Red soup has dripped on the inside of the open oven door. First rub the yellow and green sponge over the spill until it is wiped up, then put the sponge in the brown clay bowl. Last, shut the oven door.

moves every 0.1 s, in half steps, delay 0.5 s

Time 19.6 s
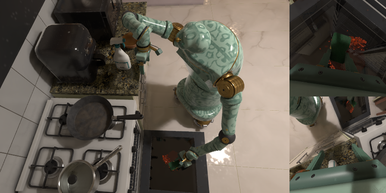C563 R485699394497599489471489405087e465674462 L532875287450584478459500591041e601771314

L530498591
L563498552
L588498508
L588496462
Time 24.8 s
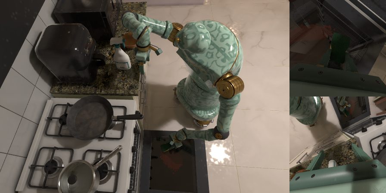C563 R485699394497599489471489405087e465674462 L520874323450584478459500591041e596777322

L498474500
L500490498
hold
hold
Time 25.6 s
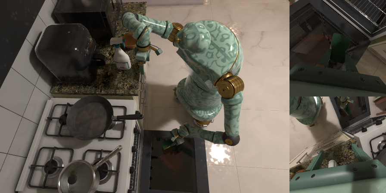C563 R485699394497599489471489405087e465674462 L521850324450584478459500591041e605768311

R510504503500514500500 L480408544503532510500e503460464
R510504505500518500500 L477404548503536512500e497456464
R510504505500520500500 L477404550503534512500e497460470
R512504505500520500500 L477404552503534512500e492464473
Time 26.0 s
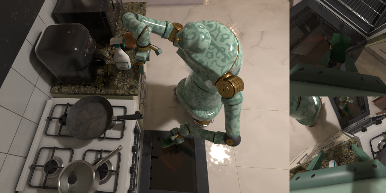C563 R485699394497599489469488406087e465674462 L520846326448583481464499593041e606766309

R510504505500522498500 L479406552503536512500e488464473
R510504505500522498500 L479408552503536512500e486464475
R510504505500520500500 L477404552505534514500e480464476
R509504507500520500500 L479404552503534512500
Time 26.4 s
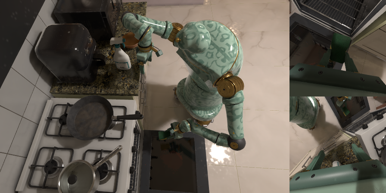C563 R487700395496599490458489410087e465675462 L515826335438578496487495599041e607758303

R507506507500520498500 L481406552503534512500
R507506507500522498500 L481406552503536512500
R508504505500522500500 L481406552503534512500
R508504505500520500500 L481406552505534513500
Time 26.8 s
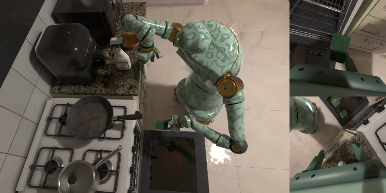C563 R489701395495599490444489418087e464676461 L511806346432572515514493599041e605751297

R506504505500520500500 L481404552505534513500
R505504507500520500500 L483404553503534512500
R505504507500520498500 L485406553503534512500e449452491
R505504507500520498500 L485406551503534512500
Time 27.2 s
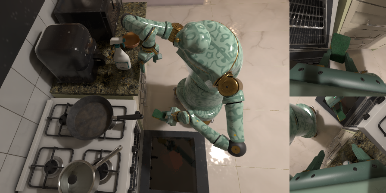C563 R491702397494599491431490428087e464677461 L506785357432566533539494592041e599743292

R505504507500522500500 L483406551503536512500
R506504505500522500500 L485406551505536513500
R504504504500520500500 L485404551505534513500
R503504506500518500500 L487406551503534512500
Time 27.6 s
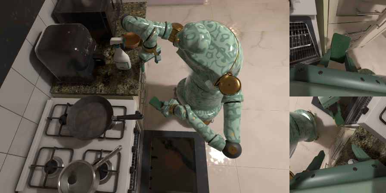C563 R492704398493599492421490439087e463678460 L502765369437559552561496579041e590735290

R503502506500516498500 L487408549503534512500
R504502504500514498500 L488416545503530512500
R502502502500510500500 L493434535503524508500
L496458522503514506500
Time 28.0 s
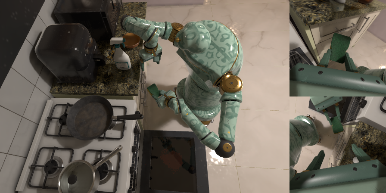C563 R493705399493600493412491453087e463679460 L499745379448552568580501560041e578725289

L499480510502506504500
hold
hold
L502498500
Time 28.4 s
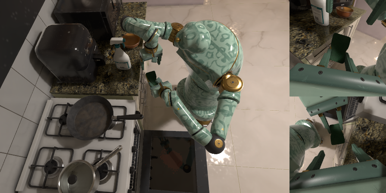C563 R493706399493600494407491463087e463680460 L496726389461547579591508540041e565718292

R502500500
R502510500
R502524498
R500542496500502500500
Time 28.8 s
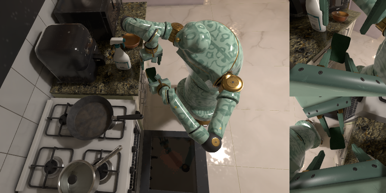C563 R493706400493600494407491464087e463680460 L495722391464545582593510536041e561717294

R503554494
R503548494
R502532496
R502514498
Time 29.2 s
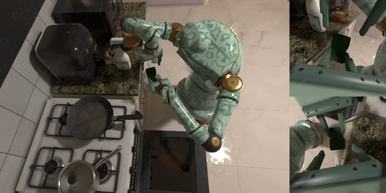C563 R493707399493600494407491464087e462681459 L495722391464545581593509536041e561717294

hold
hold
R500498502500500500460
R500498502500500500460
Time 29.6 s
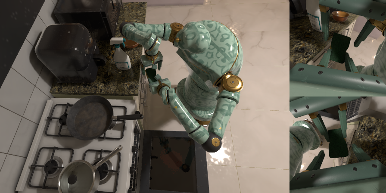C563 R493718398493600494407491465087e460688458 L495722391464545581593509536041e561717294

R502498502500500500476
hold
hold
R502500500
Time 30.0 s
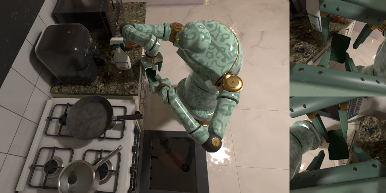C563 R493719398493600494407491465083e459689457 L495722391464545581593509536041e561717294

hold
hold
hold
L500498500500500500538
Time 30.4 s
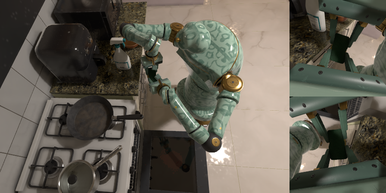C563 R493719398493600494407491465046e459689458 L495722391464545582593509536041e561717294

hold
hold
L502500502
R500498502 L505504494
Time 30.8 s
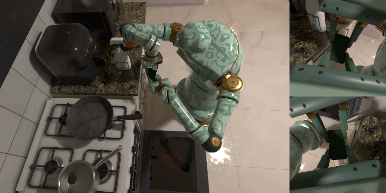C563 R493719398493600494407491465046e459689458 L495722391464545582593509536041e561717294

R499498506 L508510479498500500500
R497496514498502500500 L516522455496500502500
R494496522498504500500 L526540434492500503500
R491494531498506500500 L535560425487500505500
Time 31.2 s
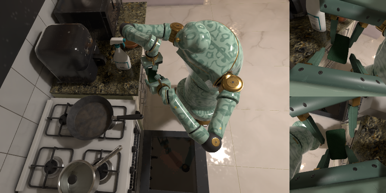C563 R493719398493600494407491465046e459689458 L495722391464545582593509536079e561717294

R488492539496508502500 L540578435486500505500
R486488545494512501500 L541590450484500504500e578524485
R484484547494516499500 L542598460484500504500e571522493
R486480543494516499500 L542600464484500504500e567524496
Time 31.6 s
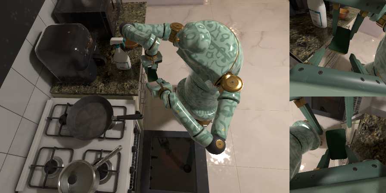C563 R492719400493600493406491466046e459690459 L498726384464547580593511536079e566719292

R488480539492516499500 L541600466482500504500
R491480535492518499500 L541602466481498506500
R491478533492518499500 L541600468483500506500
R491478533492516499500 L543600466484500504500
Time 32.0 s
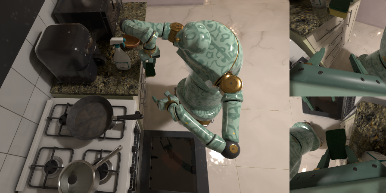C563 R489717408492599490404490473046e458691469 L506744371461554575592518534079e583725288

R491478533492516499500 L543598466482498504500
R491478533494518499500 L545598466482498504500
R491478531494518499500 L548596464484500504500
R491480531492518499500 L550598464481500506500
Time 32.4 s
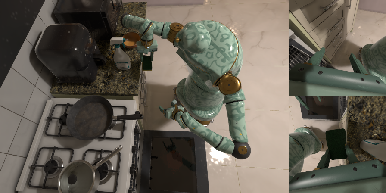C563 R486713417491599485402489486046e459691480 L515766363458561568591527532079e598730288

R491480533492516501500 L551592467481500506500
R491480533492516501500 L557590467481498506460
R489480533492518499500 L563588466481498506460
R489484535492518499500 L567586466482498504460
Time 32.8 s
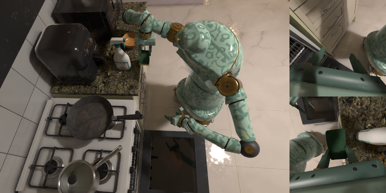C563 R484708424490598481401490500046e461691489 L524788356455567559590534529079e610733290

R486486537492516499500 L569582466481500506460
R486488537492516499500 L573580467479500506465
R486490539492518499500 L577576469479498506500
R484492539492516499500 L577568471481498506500
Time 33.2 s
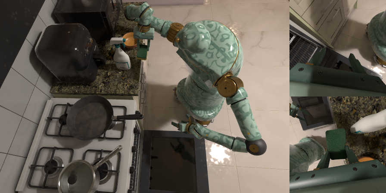C563 R482704431487596476401490513046e464692497 L536808349452572550587542524059e619734292

R485494537494516501500 L575556475483500506500
R485498535494514501500 L572550477484500504500
R485500535494514499500 L574548479484500504500
R483502537494514499500 L578544481484500504500
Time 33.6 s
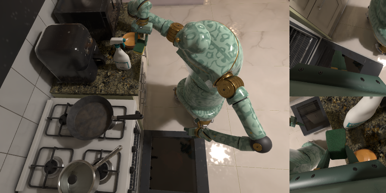C563 R479701439485595472404492526046e469694507 L551826342448576539585549518000e626734295

R480506540494514499500 L584544480483498506500
R478510544494514499500 L590548478481498506500
R478514546494514501500 L597550477479498506500e563522582
R478518544494514499500 L599550475479498506500e554526585
